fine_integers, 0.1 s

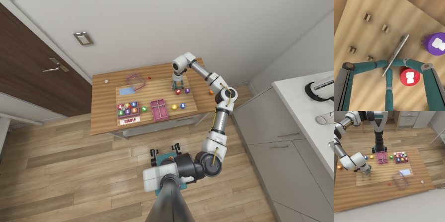R 669 -213 35, 0 0 -100, -100 0 0, 12, tips 0 -13 200, 11 6 200, -11 6 199. Base. Camera 149 -19 896, 35 -7 -93, -21 -98 0
66855,-21287,3495,22160,-22258,-19,1231,0,-1269,19977,1105,575,19958,-1102,594,19931,0,0,0

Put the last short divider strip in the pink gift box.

66867,-21280,3486,22162,-22260,-9,1163,0,-1122,19975,958,530,19955,-1008,542,19928,7,3,-1
